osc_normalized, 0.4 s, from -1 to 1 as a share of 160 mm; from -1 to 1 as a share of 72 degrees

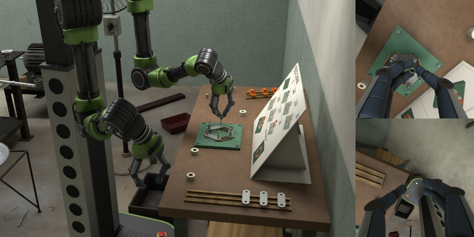R 360 -386 97, 0 0 -100, -77 -64 0, 33, tips 0 -26 145, 12 24 146, -12 24 146. L 430 151 78, 0 0 -100, 72 70 0, 0, tips 0 8 146, 12 -10 147, -12 -8 146. Base. Camera 825 -1350 820, -32 84 -44, 94 35 -3

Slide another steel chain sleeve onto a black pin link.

[0.000, 0.000, 0.000, 0.000, 0.000, 0.000, 0.49, 0.000, 0.000, 0.000, 0.000, 0.000, 0.000, 0.000, 0.000, 0.000, 0.006, 0.000, -0.046, 0.000, 0.000, 0.000, 1.00, 0.000, 0.000, 0.000, 0.000, 0.000, 0.000, 0.000, 0.000, 0.000, 0.000, 0.000, 0.000]
